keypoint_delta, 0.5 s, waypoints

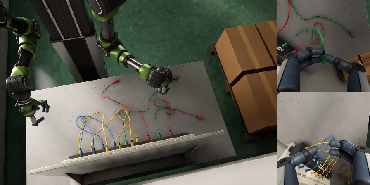R -486 1089 317, 25 97 -5, 15 1 99, 24, tips 0 -21 129, 12 20 131, -12 20 130. L 156 1107 479, 19 98 -8, 48 -2 87, 3, tips 0 9 126, 12 -10 130, -12 -12 131. Base. Camera 2153, 0 93 38, 100 0 0

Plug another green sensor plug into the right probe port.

R501500500500500504499500495t500500500i500500500m500500501 L435491458490501475482500493t500486491i500514491m500515490 B500500500
